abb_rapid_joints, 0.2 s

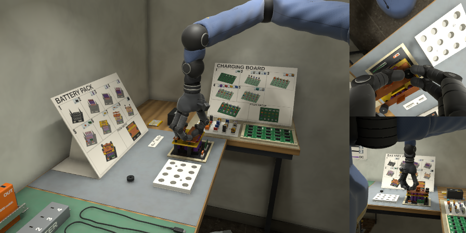R joints 104 50 -113 116 -76 2 105, 673 -294 886, 1 -1 -100, 63 77 -1, 12, tips 0 -18 158, 15 15 160, -15 17 161. Torso joints 664. Base. Camera 459 615 1320, 27 -90 -35, -96 -30 1
MoveAbsJ [104.4,49.5,-112.6,116.4,-76.2,2.3,104.8], vmax, fine, tool0;
g_MoveTo 11.9;
Set_thumb [0.0,-18.4,158.5];
Set_index [15.2,14.8,159.9];
Set_middle [-15.2,17.2,160.8];
Set_torso [663.5];
Set_base [0.0,0.0,0.0];

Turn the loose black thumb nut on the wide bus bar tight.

MoveAbsJ [103.0,49.9,-110.8,116.4,-77.3,1.5,128.7], vmax, fine, tool0;
g_MoveTo 0.0;
Set_thumb [0.0,-13.7,156.6];
Set_index [15.2,11.1,158.0];
Set_middle [-15.2,10.7,157.6];
